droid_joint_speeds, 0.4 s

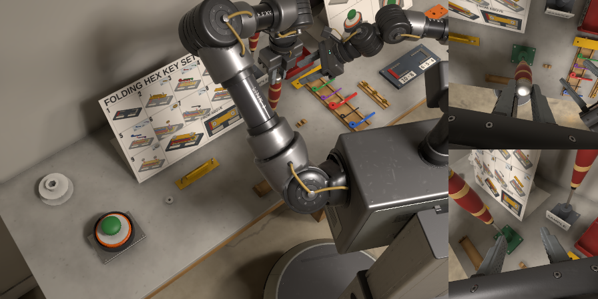R joints 83 16 -83 101 -47 -7 -91, 526 101 219, 14 74 -66, 98 -18 0, 55. L joints 135 27 -122 119 -63 30 21, 457 206 304, 0 0 -100, 39 -92 0, 26. Torso joints 715. Camera -362 518 1359, 50 -10 -86, -19 -98 0

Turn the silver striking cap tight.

[0.00, 0.00, 0.00, 0.00, 0.00, -0.01, 0.00, 0.50, 0.08, -0.05, -0.14, 0.02, 0.14, 0.01, -2.04, 1.00, 0.003]
